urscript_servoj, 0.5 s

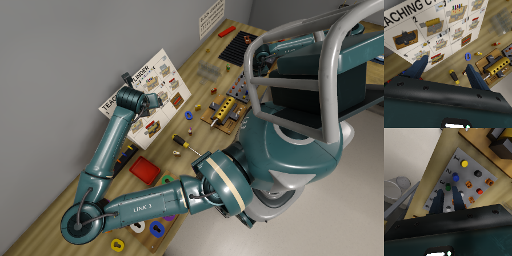R joints 102 71 -118 120 -95 74 -106, 370 -315 62, 0 0 -100, 43 90 0, 21. L joints 113 71 -91 125 -88 75 -149, 438 237 281, 47 -23 -85, -43 -90 0, 90. Torso joints 387. Base. Camera -1 299 823, 41 -23 -88, -59 -81 -7
servoj([1.7766, 1.2445, -2.0607, 2.0945, -1.6593, 1.2856, -1.8504]) # right
rq_move(206) # right
servoj([1.9639, 1.2422, -1.5855, 2.1859, -1.5353, 1.3059, -2.5998]) # left
rq_move(46) # left
set_torso([0.387])
set_base([0.000, 0.000, 0.0000])

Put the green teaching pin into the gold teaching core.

servoj([1.7534, 1.2204, -2.1156, 2.0716, -1.6957, 1.2165, -1.8404]) # right
servoj([1.9613, 1.2434, -1.5876, 2.1882, -1.5389, 1.3030, -2.5987]) # left
set_torso([0.389])
